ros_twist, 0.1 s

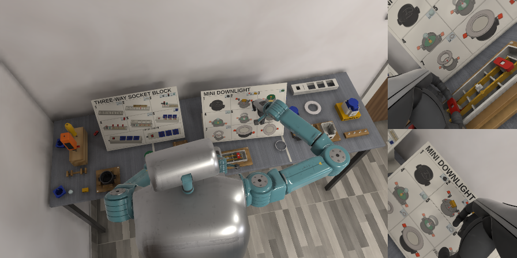R 481 -349 232, 1 0 -100, 98 18 1, 29, tips 17 17 112, 16 80 115, 6 43 82. L 371 -145 24, 4 0 -100, -100 -8 -4, 15, tips 17 -26 106, 18 -67 108, 6 -45 63. Base. Camera -276 -27 1498, 50 -1 -87, -10 -99 -4

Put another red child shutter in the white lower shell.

right_twist: {linear: {x: 0.000, y: 0.000, z: 0.000}, angular: {x: 0.00, y: 0.00, z: 0.00}}
right_gripper: {position: 0.084}
right_thumb: {thumb_x: -0.013, thumb_y: -0.079, thumb_z: 0.004}
right_index: {index_x: 0.019, index_y: 0.049, index_z: 0.004}
right_middle: {middle_x: -0.008, middle_y: 0.245, middle_z: 0.099}
left_twist: {linear: {x: 0.000, y: 0.000, z: 0.000}, angular: {x: 0.00, y: 0.00, z: 0.00}}
left_gripper: {position: 0.000}
left_thumb: {thumb_x: 0.000, thumb_y: 0.000, thumb_z: 0.000}
left_index: {index_x: 0.000, index_y: 0.000, index_z: 0.000}
left_middle: {middle_x: 0.000, middle_y: 0.000, middle_z: 0.000}
cmd_vel: {linear: {x: 0.000, y: 0.000}, angular: {z: 0.00}}
